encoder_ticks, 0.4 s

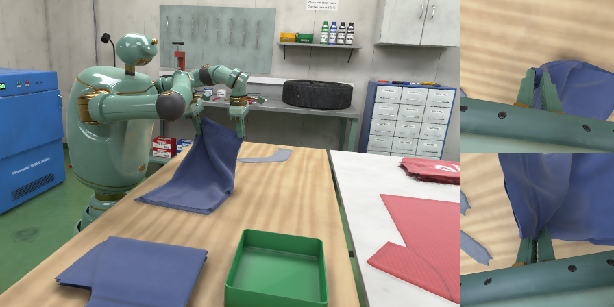R joints 109 18 -77 124 123 -119 149, 412 -7 205, 32 14 -94, -5 -99 -16, 5. L joints 124 -4 -104 59 144 -113 91, 579 -16 213, 10 13 -99, -9 -99 -14, 11. Torso joints 231. Base. Camera 794 -1356 525, -18 94 -28, 98 20 5
3289,2258,1173,3459,3451,695,3747,5,3457,2007,867,2723,3685,768,3087,11,231,0,0,2048

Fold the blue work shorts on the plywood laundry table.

3286,2276,1182,3475,3447,702,3744,2,3461,1994,868,2708,3690,759,3088,6,231,0,0,2048
